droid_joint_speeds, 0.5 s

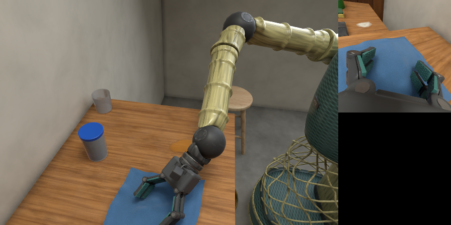R joints 108 -15 72 78 57 37 72, 726 553 922, 53 63 -57, 76 -65 0, 97. Torso joints 496. Camera 613 841 1516, 16 -74 -65, -98 -20 -1

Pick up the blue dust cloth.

[0.01, 0.00, 0.00, 0.00, 0.01, 0.00, -0.01, 0.39, -0.001]
